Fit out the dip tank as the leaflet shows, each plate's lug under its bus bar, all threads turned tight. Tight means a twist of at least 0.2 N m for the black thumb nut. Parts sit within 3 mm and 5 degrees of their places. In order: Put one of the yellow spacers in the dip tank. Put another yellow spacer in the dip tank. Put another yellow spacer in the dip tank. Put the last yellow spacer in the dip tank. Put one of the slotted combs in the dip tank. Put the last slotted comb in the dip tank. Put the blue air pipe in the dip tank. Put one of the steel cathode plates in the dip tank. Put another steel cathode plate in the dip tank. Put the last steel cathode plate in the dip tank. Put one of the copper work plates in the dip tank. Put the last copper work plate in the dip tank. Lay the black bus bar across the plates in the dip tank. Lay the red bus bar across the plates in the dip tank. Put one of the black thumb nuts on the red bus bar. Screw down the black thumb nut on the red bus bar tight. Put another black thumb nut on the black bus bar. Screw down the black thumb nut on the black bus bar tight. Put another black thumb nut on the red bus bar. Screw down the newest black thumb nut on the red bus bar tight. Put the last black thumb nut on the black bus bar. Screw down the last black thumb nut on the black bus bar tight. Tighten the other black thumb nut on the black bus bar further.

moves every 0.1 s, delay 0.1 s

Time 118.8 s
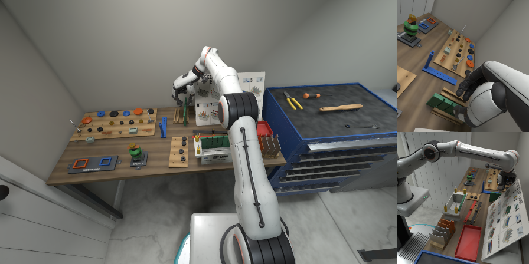C549 R483644434500600501400500509023t522544676i534588678m509589678r486557594l470555584e530575334

R501503502500496500500
hold
hold
hold
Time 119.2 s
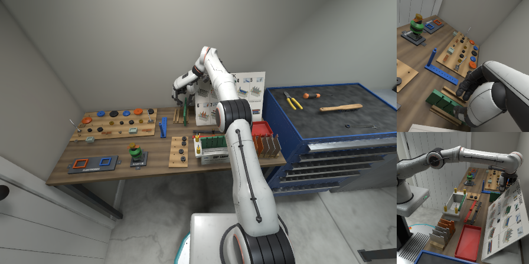C549 R483646436500600500400500501023t522544676i534588678m509589678r486557594l470555584e530584339

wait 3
R501499498
hold
hold
R501504499
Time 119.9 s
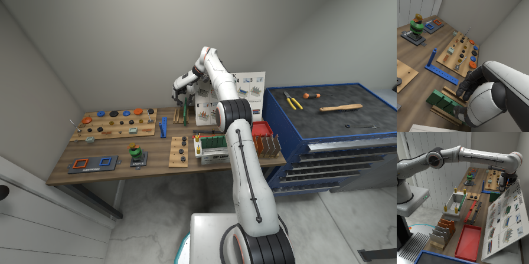C549 R483646436500600500400500501023t522544676i534588678m509589678r486557594l470555584e530584339

R501509498
R501513498
R500513498
R501512499
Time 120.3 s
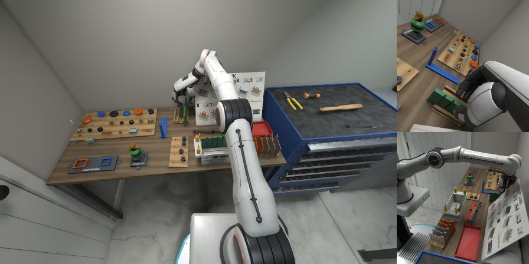C549 R483649436500600500400500501023t522544676i534588678m509589678r486557594l470555584e530584338

R501509499
R501504499
hold
hold
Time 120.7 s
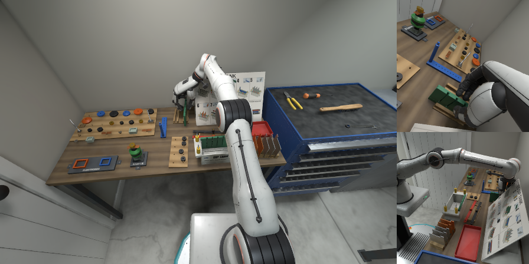C549 R483654436500600500400500501023t522544676i534588678m509589678r486557594l470555584e530584339

Rt500501500i499498500m500498500
Rt500503500i499495500m500496500
Rm500496500
Rt499503500i500495500m500496500
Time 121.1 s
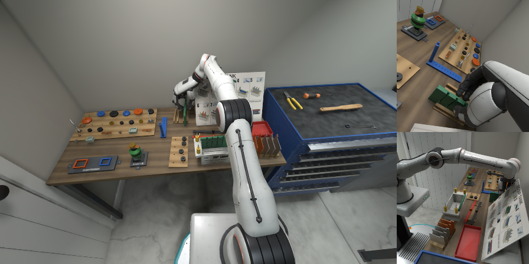C549 R483654436500600500400500501021t522545676i533586678m509587678r486557594l470555584e530584338

Rt499503500i500495500m500496500
Ri500495500m500496500
Rt500503500i500495500m500496500
Rt500503500i500495500m500496500
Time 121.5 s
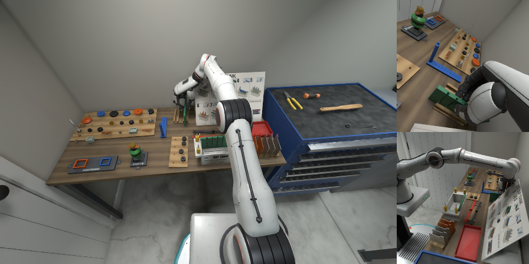C549 R483654436500600500400500501011t521548676i533580678m508582678r486557594l470555584e530584338

Rt500499500i501500500m500496500
Ri500501499m500495500
Rt501506499i499496499m500498499r500500499
Rt502520494i498489497m500494496r500501496l501501497
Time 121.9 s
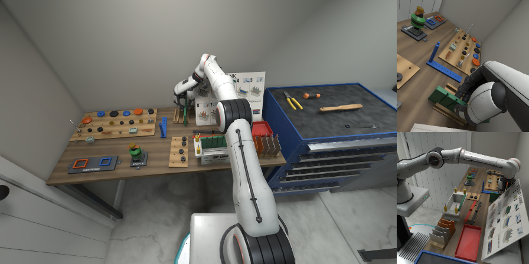C549 R483654436500600500400500501009t521548677i534578678m509578678r486557594l470555584e530584338

Rt503531489i497484495m499490494r500500496l501501496
Rt503532487i496484493m499487492r500500496
R501497499i496483493m499486493r500500496l501501496
R501490499t504531488r500500496
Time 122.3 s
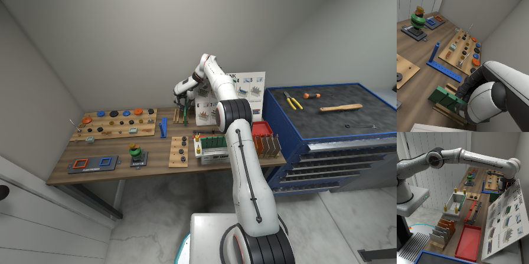C549 R483654436500600500400500501005t521551676i534577678m508577677r486557590l470556581e530584339

R501482499r500501496l501501497
R501478499r500501496l500501497
R501479499
R501488499r500501496l500501497
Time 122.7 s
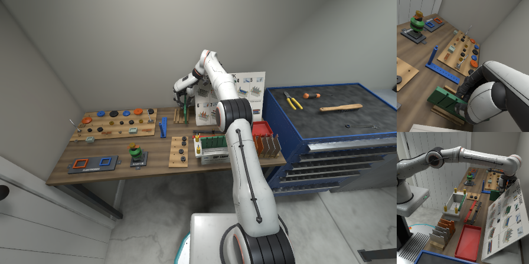C549 R483648436500600500400500501005t521551676i535576678m509578678r486558585l470558577e530583338

hold
Rr499501497l500501497
hold
R500497497r499502498
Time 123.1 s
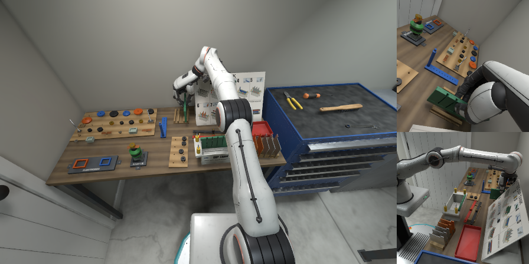C549 R483645436500600500400500501005t521551676i535576678m509578678r486559581l469559574e530584338

R498492493500502499500
R495486488500504498500
R492479479500507496500
R489475471500510493500
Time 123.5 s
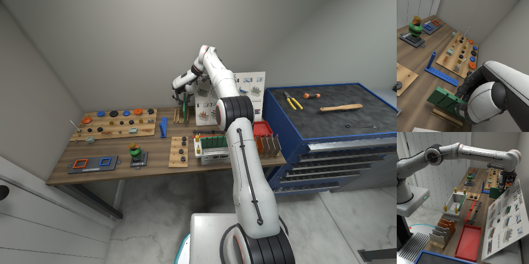C549 R482643433502600500400502504005t521551676i535576678m509578678r485560580l469559572e529578335

R490472467500515492500
R492472466499520493500
R495472465498523494500
R499474466498528494500
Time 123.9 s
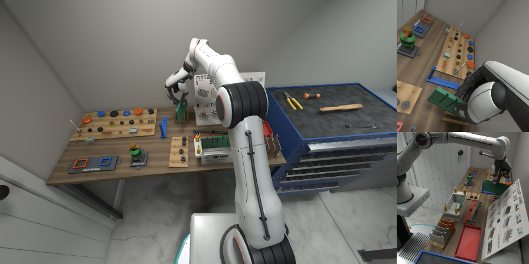C549 R478632420512599497404512526005t521551676i535576678m509578678r485560580l469559572e527557318

R504476469498532495500
R509481473498535497500
R514486477499535498500
R517489480499536498500
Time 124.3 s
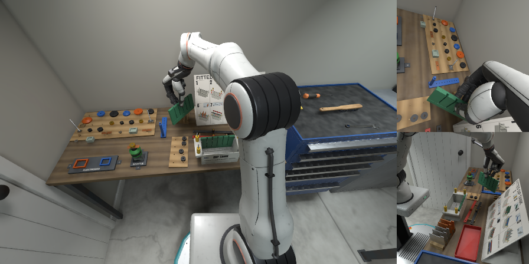C549 R479623407514598487428519566005t521551676i535576678m509578678r485560580l469559572e528543299

R519490483500536498500
R520492484500536499500
R520493484500536499500
R521493484500536498500
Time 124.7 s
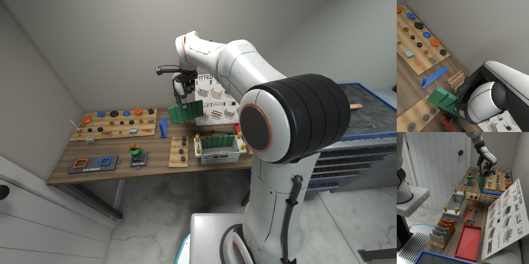C549 R486619398506598481473520594005t521551676i535576678m509578678r485560580l469559572e531536285

R520493484499536498500
R520493483499537498500
R521493483499536498500i495483493r500501499
R521493483499536498500
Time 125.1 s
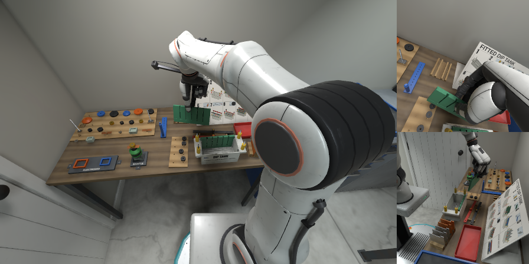C549 R494617391495598481527520594005t521551676i535576678m509578678r485560580l469559572e533534277

R521493483498537498500
R520493483498536498500
R520494483498536499500
R520494482497536499500
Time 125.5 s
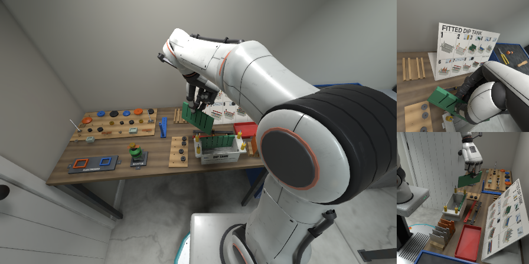C549 R501614385487598486568519571005t521551676i534576678m509578678r486561579l469559572e534534274

R520494482497537499500
R519494482497537499500t505531488i496482492
R519494482497536499500
R519494482497537499500
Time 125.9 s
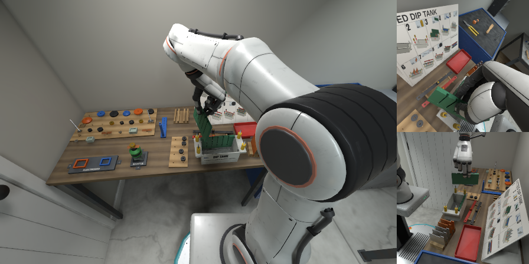C549 R510612377480598496596520518005t521551676i534576678m509578678r486561579l469559572e534534275

R519494482498537500500
R518494482498536500500
R518493482497536500500
R518493482497537500500
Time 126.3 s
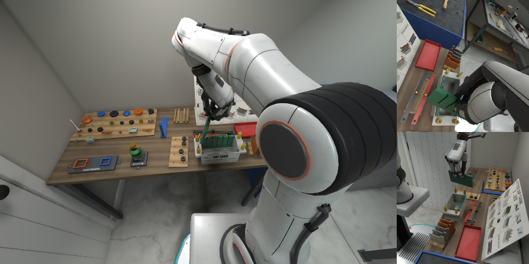C549 R518609370480598507591521465004t521551676i535575678m509578678r486561579l469559572e534534276

R518494483498537501500
R517494482498537501500
R517495482498536501500
R516499483497536500500
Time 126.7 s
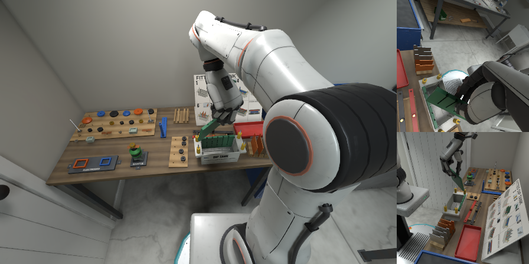C549 R526606362486598515558521422005t521551676i535575678m509578678r486561579l469559572e536534276

R515506485495534500500
R513520489493527500500t506531488
R510532493491519499500
R505541497489511499500
